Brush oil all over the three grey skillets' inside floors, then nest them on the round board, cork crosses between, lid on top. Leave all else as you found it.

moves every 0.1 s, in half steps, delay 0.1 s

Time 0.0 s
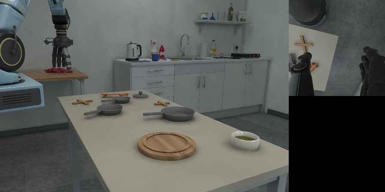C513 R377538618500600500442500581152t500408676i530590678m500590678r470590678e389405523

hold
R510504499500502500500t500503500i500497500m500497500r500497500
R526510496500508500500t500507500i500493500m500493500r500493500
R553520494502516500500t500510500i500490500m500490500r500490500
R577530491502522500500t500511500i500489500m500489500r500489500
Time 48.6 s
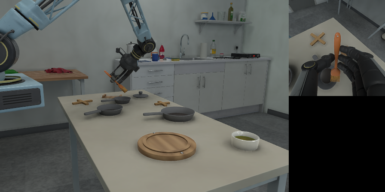C513 R456555593440577524530494595007t500482675i530515677m500513677r470512677e454426501

R486522535491494461500
R484522533491494461500
R486522533491494461500
R486524533493494461500
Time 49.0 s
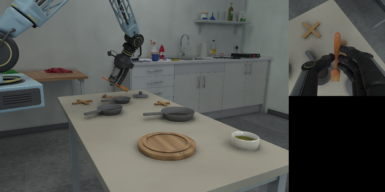C513 R454561600462591516524492597007t500482675i530515677m500513677r470512677e441421512

R486528533493494459500
R484534531491494459500e426492563
R484536531491494461500e434500562
R488542527494496470500r500493498
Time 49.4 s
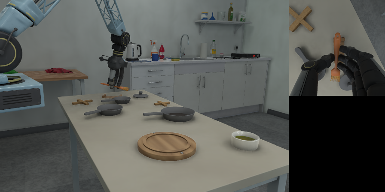C513 R452567607487599510517493598007t500482675i530515677m500513677r470512677e428419524

R491544519496496478500
R495542508497498486500
R498536502
R500522498
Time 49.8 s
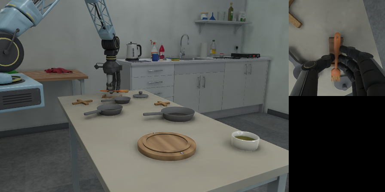C513 R450575610500600507514493599007t500483675i530515677m500513677r470513678e422422531

R502512498
R500506500
hold
hold
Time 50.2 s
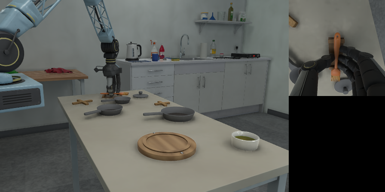C513 R450578610501600507514493599007t500483675i530515677m500513677r470513678e422423533

hold
R500498498t500516493i500493498m500491496r500494498
Rt500505498i500498499m500497499r500498499
R500498500t500499500i500501500m500501500r500501500
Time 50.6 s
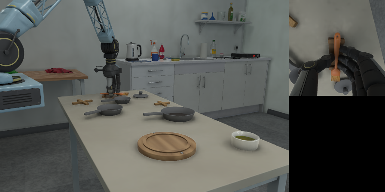C513 R450578610501600507514493599008t500482675i530515677m500513677r470513678e422423533

hold
Rt500499500i500501500m500501500r500501500
Ri500501500r500501500
Rt500497500i500503500m500503500r500503500
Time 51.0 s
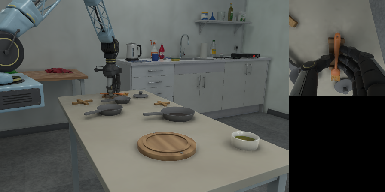C513 R450578610501600507514493599012t500480676i530517677m500515678r470514678e422423533

R500496500t500493500i500507500m500508500r500508500
R500480500t500489500i500511501m500511500r500512500
R502462496t500488500i500513501m500513500r500514500
R515454481t500488500i500513501m500513500r500513500
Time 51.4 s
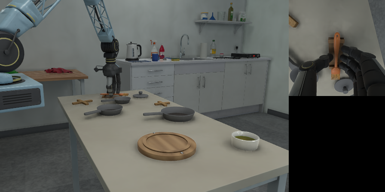C513 R450577610501600507514493599023t500475676i530522677m500521678r470521678e422423532

R533458464t500488500i500513500m500513500r500513500
R552472441498498502500t500488500i500513500m500512500r500512500
R565484426498496502500t500487500i500512500m500512500r500512500
R572496417t500487500i500512500m500512500r500512500
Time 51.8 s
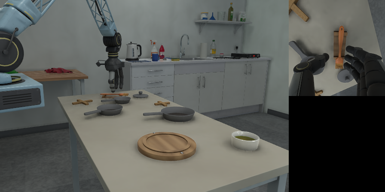C513 R458568601501600506513494599054t500460676i530539678m500538678r470538678e425416522

R574498415498496500500t500487500i500512500m500512500r500512500
R574500413t500487500i500512500m500512500r500512500
R576502413496498500500t500487500i500512500m500512500r500512500
R576502413496498500500t500487500i500512500m500512500r500512500
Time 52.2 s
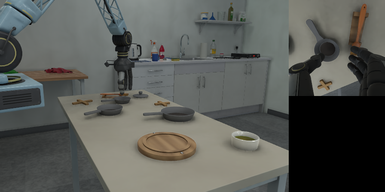C513 R473568584501600506510494599082t500446676i530553678m500552678r470552678e432414511

R576502415498496500500t500487500i500512500m500512500r500513500
R576500415498496500500t500487500i500512500m500512500r500512500
R576502413t500486500i500512500m500512500r500512500
R574502415498498500500t500488500i500512500m500512500r500512500
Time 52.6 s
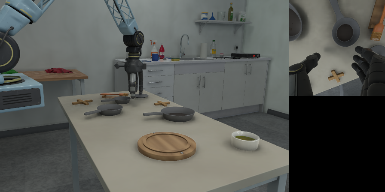C513 R489568566500600504508496600111t500432676i530567679m500566678r470566678e439414502

R574502415498496500500i500512500m500512500r500512500
R576500415496496500500t500489500i500512500m500512500r500512500
R576502413t500487499i500510500m500510500r500510500
R574502415498498500500t500488500i500507500m500507501r500507501
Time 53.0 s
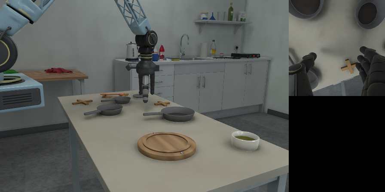C513 R505568548500600503506497600138t500420677i530583679m500581678r470581678e446416492

R574502413498496500500i500506499m500507500r500507500
R574502415498496500500t500497501m500506500r500505500
R576502415498496500500t500496499
R574502417
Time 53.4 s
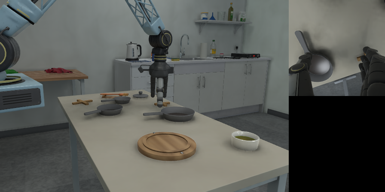C513 R518569532500600502503498600152t500410676i530589678m500589678r470589678e452418485

R570500421498498500500i500501500
R557500434t500499500
R544500449498498498500
R526500472
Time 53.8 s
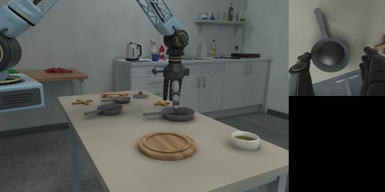C513 R533569515499600501502499600152t500407676i530591678m500591678r470590678e459422475

R511500487
R502500496498500500500
hold
hold
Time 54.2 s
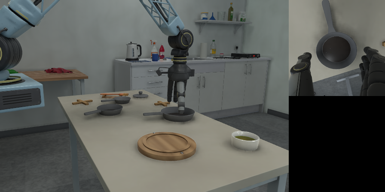C513 R536569512500600500501500600152t500407676i530591678m500591678r470590678e459422475

R500516498
R500532496
R500540498
R500534500
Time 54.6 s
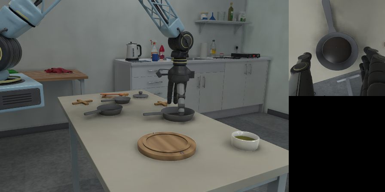C513 R536574512500600500501500600152t500408676i530591678m500591678r470590678e462425475

R500522500
R500512498
R500504500
hold
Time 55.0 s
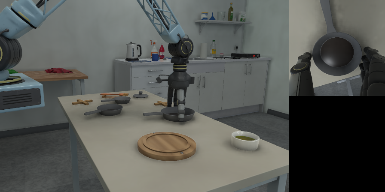C513 R536578512500600500501500600152t500408676i530591678m500591678r470590678e463427476

hold
hold
Rt500501500i500497500m500498500r500499500
Rt500505500i500494500m500495500r500495500
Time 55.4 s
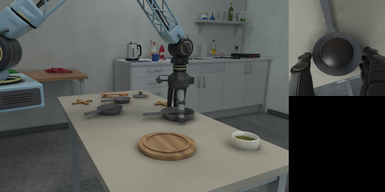C513 R536578512500600500501500600152t500408676i530591678m500591678r470590678e463427476

hold
Rt500504500i500495500m500496500
Rt500503499i500495500m500501499r500497499
Rt500504500i500495500r500496500
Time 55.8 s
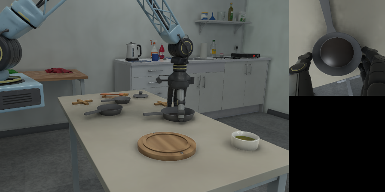C513 R536578512500600500501500600150t500412676i530584678m500586678r470585679e463427476

Rt500499500i500495500r500496500
Ri500495500m500501500r500495500
Ri500501500
Ri500501500r500496499
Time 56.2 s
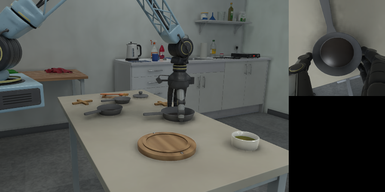C513 R536578512500600500501500600152t500412676i530579678m500588678r470579678e463427476

R500500498t500502500i500499500m500498501r500501500
Rt500511503i500493501m500494502r500496501
Rt500520504i500488502m500489503r500491502
Rt500526506i500485503m500486504r500486503
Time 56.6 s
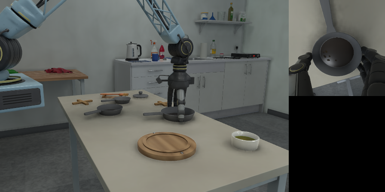C513 R536578512500600500501500600148t500414676i530578678m500586679r470579678e463427476

R500496500t500524505
R500482500t500525504i500484502m500487503r500486502
R500464500i500485502r500487502
R500450500
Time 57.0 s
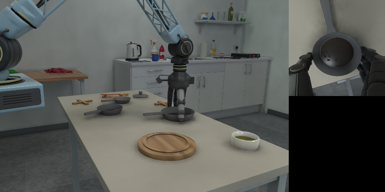C513 R536577512500600500501500600145t500415677i530577678m500584679r470577678e463426476

R498444500
R500460500
R500478500
hold
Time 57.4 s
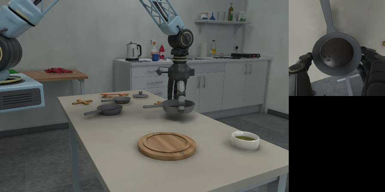C513 R536568512500600500501500600145t500415676i530577678m500584679r470577678e458421474

hold
hold
R493494481
R489494457500498502500
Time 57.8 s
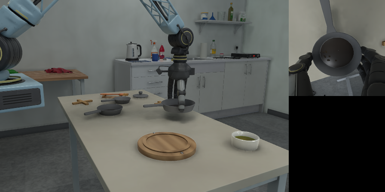C513 R536568511500600500501500600145t500415676i530577678m500584679r470577678e458421474

R481494425500494502500
R476494406500492502500
R471494394500492502500
R469492390500492502500
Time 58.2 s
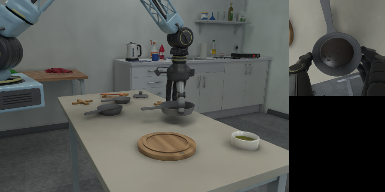C513 R532568496499600500497500600145t500415676i530577678m500584679r470577678e455417464

R472494388500492502500
R472494388500492502500
R471494390498492502500
R471494390498492502500
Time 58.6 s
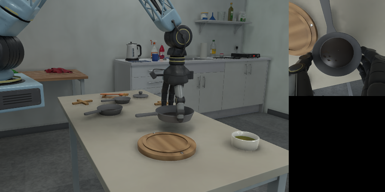C513 R527567475499600500491499600145t500415676i530577678m500584679r470577678e451414454

R469494390498492502500
R470496388500492502500
R471496394500492502500
R475496402498494502500
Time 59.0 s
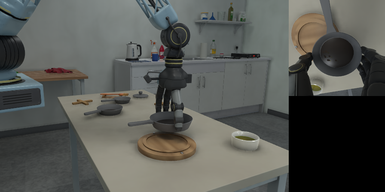C513 R520567450499600500484499599145t500415676i530577678m500584679r470577678e445411440

R480502418498494502500
R484508439
R490510465
R495506486498500500500
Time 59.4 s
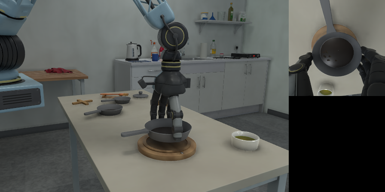C513 R516568435498600500480500598145t500415676i530577678m500584679r470577678e443411434

hold
R500496502
hold
hold
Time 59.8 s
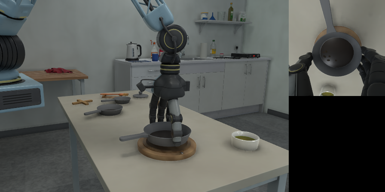C513 R516570433499600500480500598145t500415676i530577678m500584679r470577678e443411433

hold
R500504504
R498510506
R498514506
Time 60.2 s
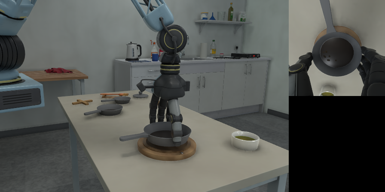C513 R516571434499600499480500598145t500415676i530577678m500584679r470577678e444412433

R498510502
R498506500
R500502498
hold
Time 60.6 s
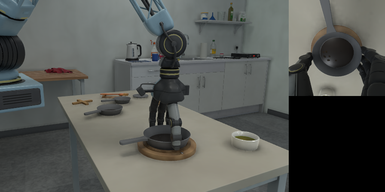C513 R515574434499600499481500598145t500415676i530577678m500584679r470577678e446413433

R500496500
hold
R498496500500498500500
R498496500
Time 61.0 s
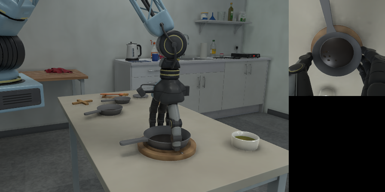C513 R515574434499600500480500598145t500415676i530577678m500584679r470577678e446413433

hold
R500500502t500519504i500489502m500492502r500491502
Rt500506502i500496501m500497501r500497501
R500500500t500499500i500501500m500501500r500501500
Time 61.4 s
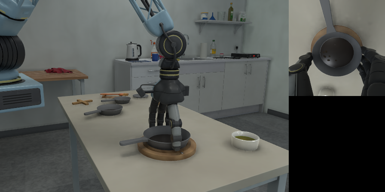C513 R515574434499600500480500598145t500415676i530577678m500584679r470577678e446413433

hold
Ri500501500m500501500r500501500
Rt500500501i500501500m500501500r500501500
Rt500498500i500503500m500503500r500503500
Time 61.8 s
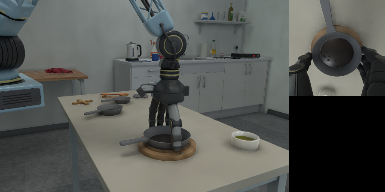C513 R515574434499600500480500598150t500413676i530579678m500586678r470579678e446413433

Rt500497500i500504500r500504500
Rt500497500r500503500
Rt500499500i500503500r500503500
R500496500t500501500i500503500r500503500
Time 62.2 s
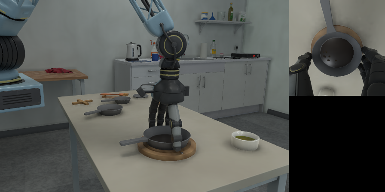C513 R515574434499600499480500598152t500410676i530583678m500589678r470583678e446413433

R500482500t500502500i500503500m500499500r500503500
R500468500m500498500
R498456500m500498500
R500456500
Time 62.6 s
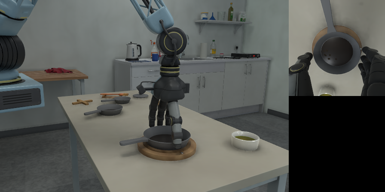C513 R515571434499600499480500598152t500411676i530586678m500588678r470586678e444411433

R500468502
R500484502
hold
hold
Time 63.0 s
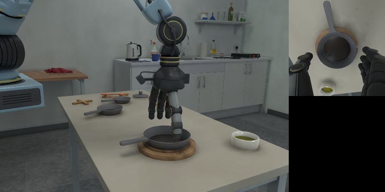C513 R515564434499600499480500598152t500411676i530586678m500586678r470586678e440408434

hold
Ri500502500r500502500
Rt500499500i500510497m500501500r500511496
Rt500497500i500521491m500503500r500521491
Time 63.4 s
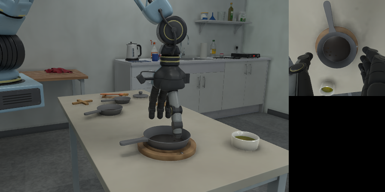C513 R515564434499600499480500598152t500411676i530588678m500586678r470587678e440408434

Rt500496500i500533482m500504500r500533482
Ri500525485r500526485
Ri500517488m500501500r500518488
Ri500508493r500508493
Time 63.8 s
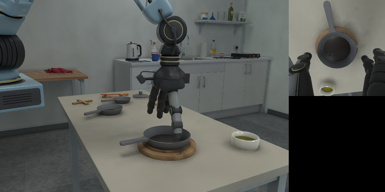C513 R515564434499600499480500598152t500407676i530618662m500591678r470619662e440408434

hold
Rr500502498
R493500508t500504500m500497500
R482500525500498500500t500507500m500493500
